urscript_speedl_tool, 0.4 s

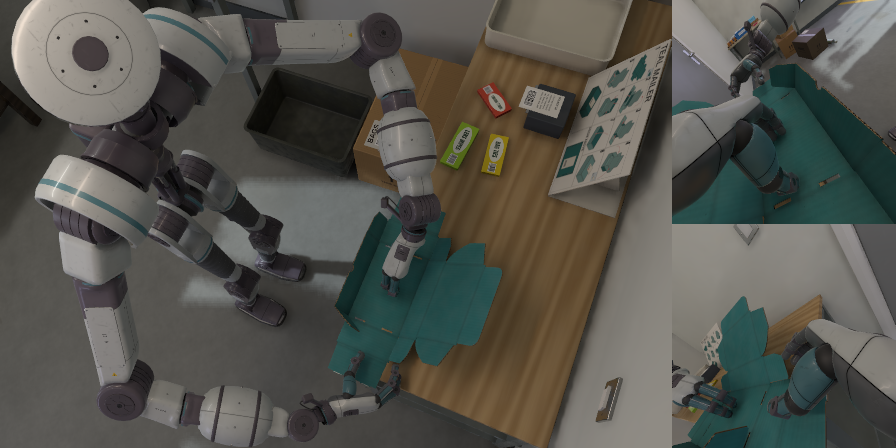R -84 1712 234, 38 30 88, 92 0 -39, 76, tips 21 9 154, 30 106 155, 6 106 155. L -21 1733 497, 1 100 -1, 40 0 92, 75, tips 21 -10 153, 29 -106 154, 6 -105 154. Base. Camera 2535, -11 93 35, 99 11 0

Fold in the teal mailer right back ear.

speedl(in_tool([0.029, 0.030, 0.080, 0.16, 0.00, -0.03]), a=5) # right
rq_move(91) # right
set_thumb([0.000, 0.000, 0.000]) # right
set_index([0.000, 0.000, 0.000]) # right
set_middle([0.000, 0.000, 0.000]) # right
speedl(in_tool([0.000, 0.000, 0.000, 0.00, 0.00, 0.00]), a=5) # left
rq_move(95) # left
set_thumb([0.000, 0.000, 0.000]) # left
set_index([0.000, 0.000, 0.000]) # left
set_middle([0.000, 0.000, 0.000]) # left
set_base([0.000, 0.000, 0.000])
